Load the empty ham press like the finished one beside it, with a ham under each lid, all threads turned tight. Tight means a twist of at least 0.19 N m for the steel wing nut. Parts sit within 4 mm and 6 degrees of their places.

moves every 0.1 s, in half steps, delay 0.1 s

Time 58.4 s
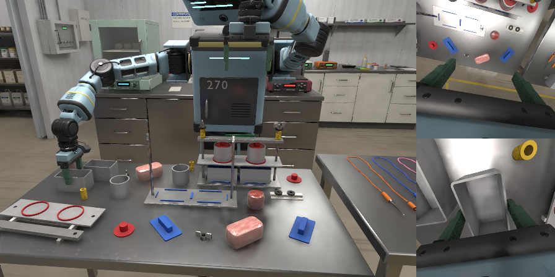C521 R359637498499600500494500400079e380538558 L527525461499600500600501494110e584503499

R500500500500500500478
hold
hold
hold
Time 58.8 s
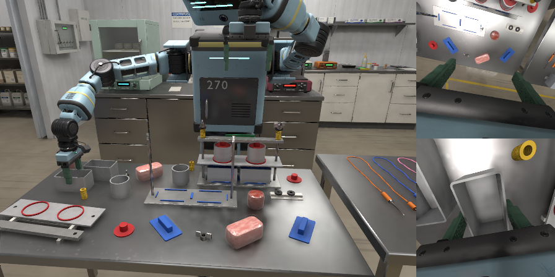C521 R359637497499600500494499400070e380538558 L527525461499600500600501494110e584503499

hold
hold
R502480500
R508458500
R528438496500502500500
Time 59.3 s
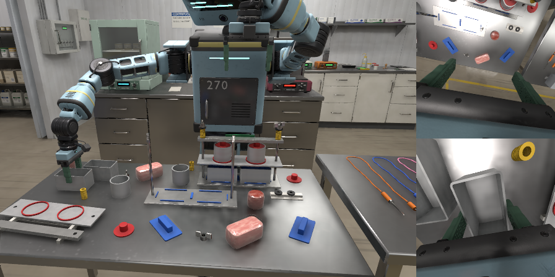C521 R360634497499600500494500400070e380538559 L527525460499600500600501494110e584503499

R551428497
R575424498500504500500
R593432502500506500500
R604444508
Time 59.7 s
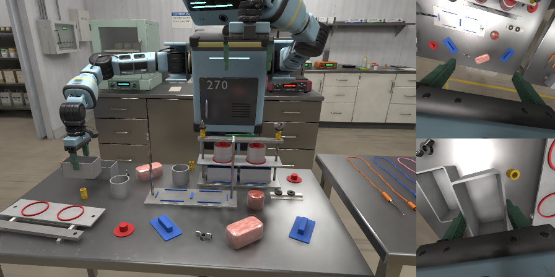C521 R372619497499600500491500400070e377532566 L527525461499600500600501494110e584503499

R611456511500504498500
R616466516e500488500
R619474519502502500500
R621482521502502500500
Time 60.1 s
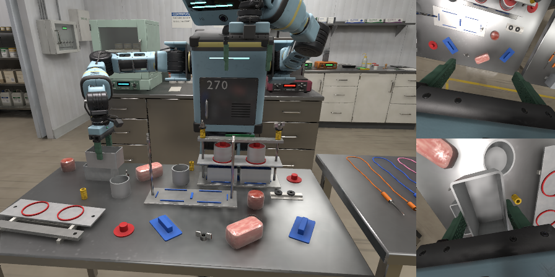C521 R397611500499600499489499401070e376529570 L527525461499600500600501494110e584503499

R623490520
R623496520500502498500
R622498514e523492436
R619502503e533490417
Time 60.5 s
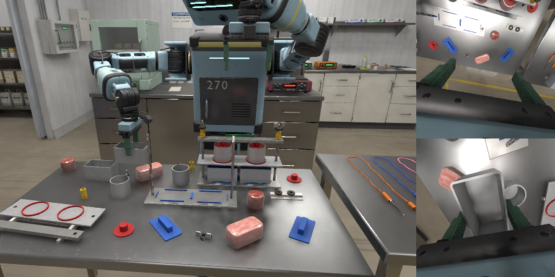C521 R424609504499600500487499401070e378529562 L527525461499600500600501494110e584503499

R619504490e545494404
R615506475e557500397
R609508458e570502397
R605514446e581506400
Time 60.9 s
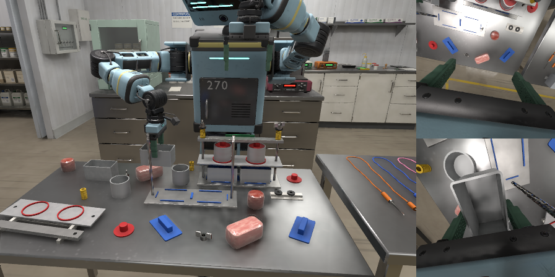C521 R449610500499600500487500401070e387527542 L527525461499600500600501494110e584503499

R604518440e588512407
R601526439500498500500e592522416
R600534441500496500500e595528428
R599542446500494498500e597534440
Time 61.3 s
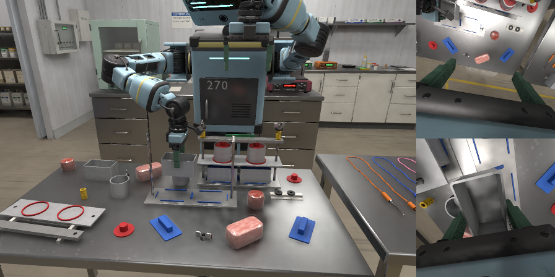C521 R472616487499600501488501401070e406530521 L527525460499600500600501494110e584503499

R594548453500494498500e596538452
R585548465498494500500e588538464
R572542474498494500500e576534473
R553534482e556528484
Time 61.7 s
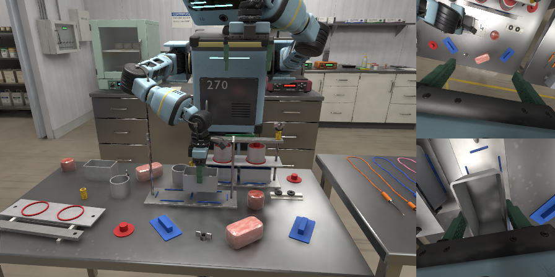C521 R492626478499600501492501400070e427538510 L527525461499600500600501494110e584503499

R534524488500496500500e537520492
R517508492e518508498
Re504502499
hold
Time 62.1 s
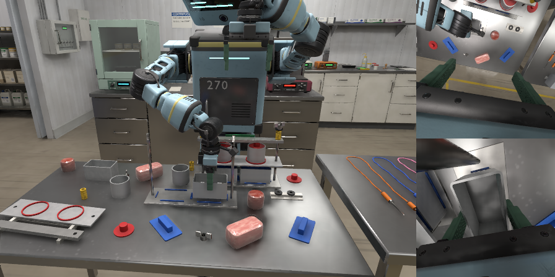C521 R499630476499600501494501400070e437543508 L527525461499600500600501494110e584503499

hold
hold
hold
R498504498
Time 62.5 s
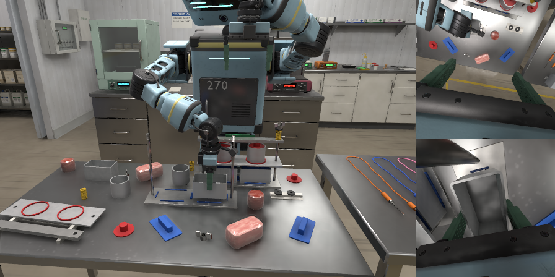C521 R499630476499600500494500400070e437543507 L527525461499600500600501494110e584503499

R497508497
R500512498
R500512500498500498500
R500512500
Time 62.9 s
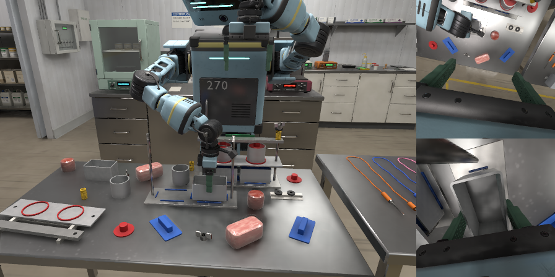C521 R498633475500600500494500400070e437545508 L527525461499600500600501494110e584503499

R500508500
hold
hold
R500502502500500500512
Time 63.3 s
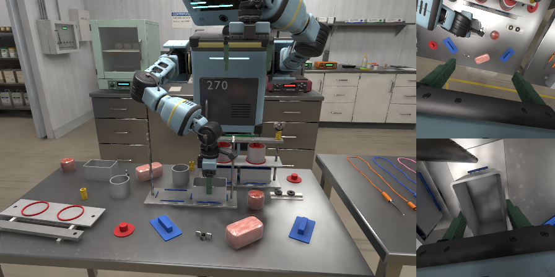C521 R498634475500600500494500400070e437545508 L527525461499600500600501494110e584503499

hold
hold
hold
R500494498
R500470498
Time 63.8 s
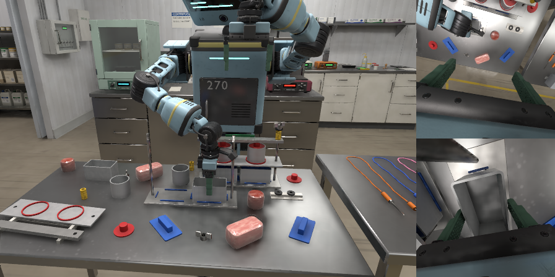C521 R498634476500600500494500400082e437546508 L527525461499600500600501494110e584503499

R498444500500500500510
R492442502500506500500e482460500
R484454503500514500500
R464464506500526500500
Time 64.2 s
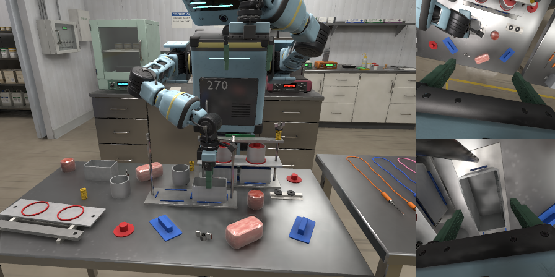C521 R498625476500600499493499400092e434540508 L527525461499600500600501494110e584503499

R447468512500540500500
R434470518500552500500
R432472527500556500500
R430478536500556500500e432478533
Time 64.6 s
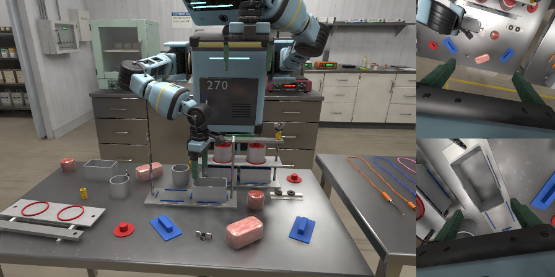C521 R487618478500600499465499406092e423535511 L527525461499600500600501494110e584503499

R429484542502556500500e433480539
R429490548502556500500
R428496553500556500500
R426504553500554500500
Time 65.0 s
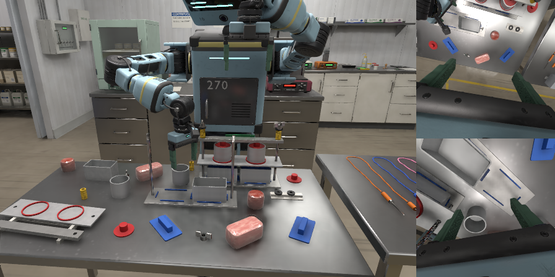C521 R472614487500600499429500429092e408531520 L527525461499600500600501494110e584503499

R422508548500554500500
R420510538502552500500
R416510527502550500500e447498565
R411510513500550502500e452496564
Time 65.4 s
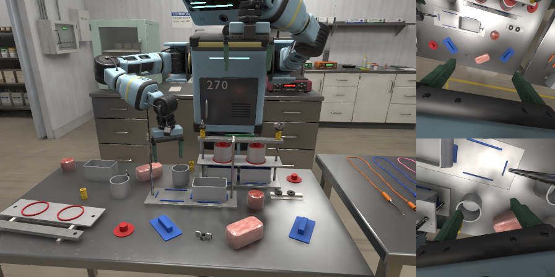C521 R455615498500600499407500464092e393532534 L527525461499600500600501494110e584503499

R406512502500552500500e458500562
R403512488500552500500
R400512481500550500500
R400510473500550500500
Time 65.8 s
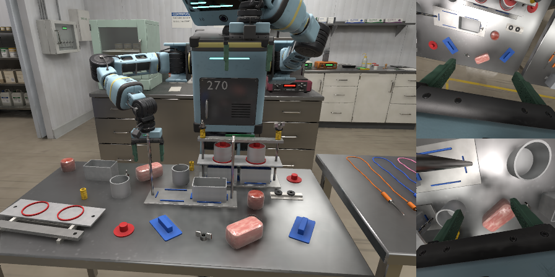C521 R434618499500600500400500502092e384532548 L527525461499600500600501494110e584503499

R401512468500550500500
R404514464500550500500
R408514465500550500500e500500502
R417512467500544502500
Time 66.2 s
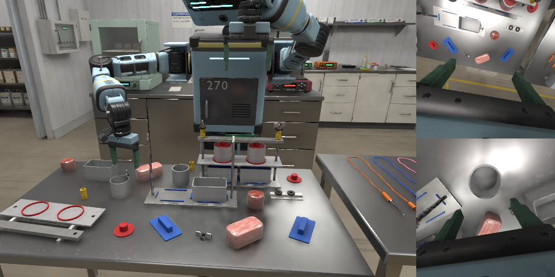C521 R413620492501600500408501539092e381534555 L527525461499600500600501494110e584503499

R432508470500536502500
R451510480500526500500
R466506487498516500500
R482502494498508500500
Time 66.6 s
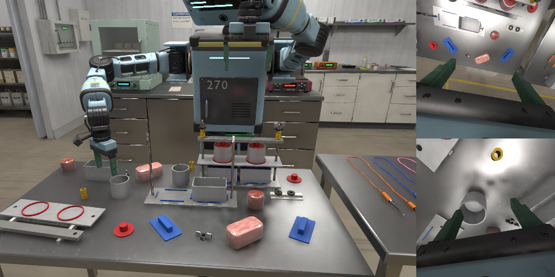C521 R397623486501600500423500563092e381534554 L527525461499600500600501494110e584503499

hold
hold
hold
B497502500
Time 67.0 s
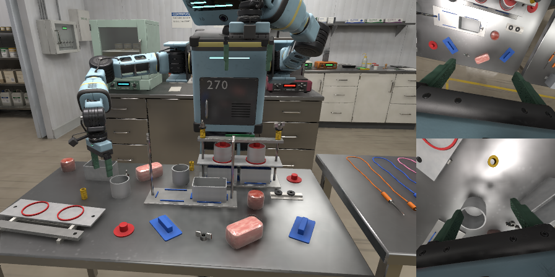C521 R395623485500600499425501566092e381534554 L527525461499600500600501494110e584503499

B490507500
B480515500
B471522500
B464528500
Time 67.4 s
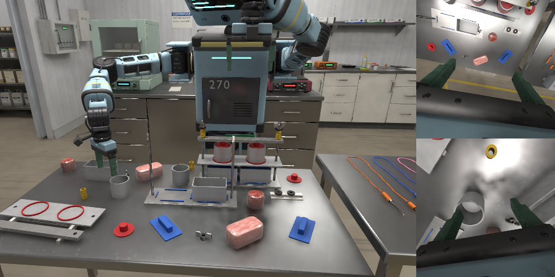C521 R399624490501600500425501566092e385534558 L531526465499600501600501494110e588503503

B459531500
B459531500
B462529500
B467525500
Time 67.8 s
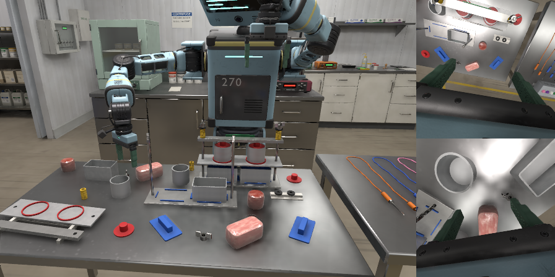C521 R415623508500600499425501566092e399534574 L546525483499600500600501494110e602503519

B474519500
B484512500
hold
R497504495502500500500
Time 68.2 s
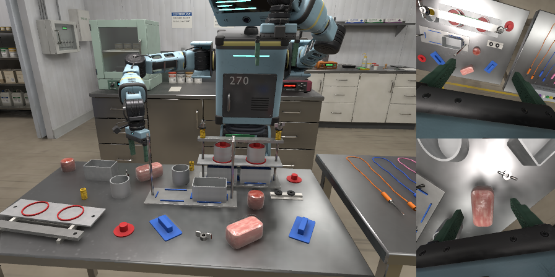C521 R423622517500600499425501566092e408534585 L555525493499600500600501494110e611503531

hold
hold
hold
hold
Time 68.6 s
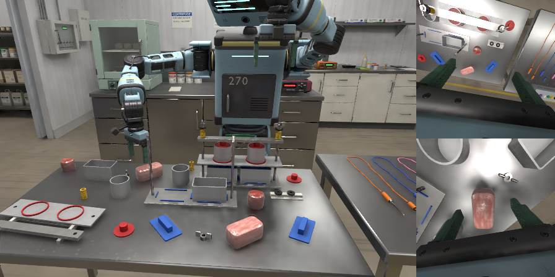C521 R422623516500600500425500566092e408534584 L553525491499600500600501494110e611503530

hold
hold
hold
R500500500
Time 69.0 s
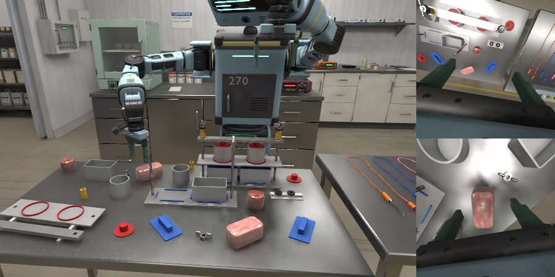C521 R422623516500600500425500566092e408534584 L554525491499600500600501494110e611503530

R500498500
R500496500
R496492501500502500500
R484492501500510500500
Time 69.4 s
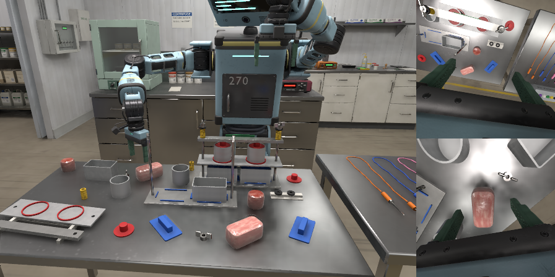C521 R422622516500600500425500566092e408534584 L554525492499600500600501494110e611503530

R468494503500520500500
R442496505500536500500
R420496507500550500500
R410498508500556500500
